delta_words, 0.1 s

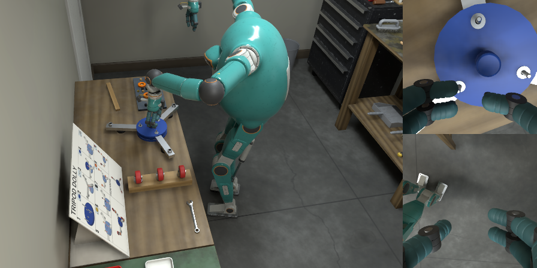R -2 976 2021, 0 100 0, -35 0 94, 40, tips 0 -29 145, 12 28 146, -12 28 146. L -149 1112 1332, -1 100 -2, 29 2 96, 23, tips 0 20 129, 12 -19 130, -12 -19 131. Base. Camera 1187, 3 66 75, 100 -5 0

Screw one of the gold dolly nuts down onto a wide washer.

R right 0 close 1t500500500i500500500m500501500 L left 3 up 5 away 53 ccw 7 tipright 1 open 1t500500500i500500500m500501500 B500500500
